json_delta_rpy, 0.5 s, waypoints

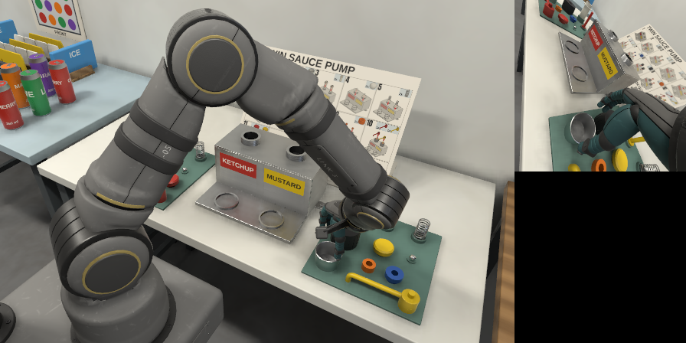R 391 -204 67, 0 0 -100, 79 61 0, 66, tips 13 0 105, 20 79 105, 5 79 105. Base. Camera -136 -322 616, 70 38 -60, 49 -87 2

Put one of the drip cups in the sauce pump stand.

{"arm": {"position": {"x": -2.7, "y": -1.3, "z": -36.8}, "thumb": {"thumb_x": 0.1, "thumb_y": -0.2, "thumb_z": 0.0}, "index": {"index_x": 0.0, "index_y": 0.2, "index_z": 0.0}, "middle": {"middle_x": 0.0, "middle_y": 0.2, "middle_z": 0.0}}, "base": {"forward": 0.0, "left": -0.1, "turn_left": 0.0}}
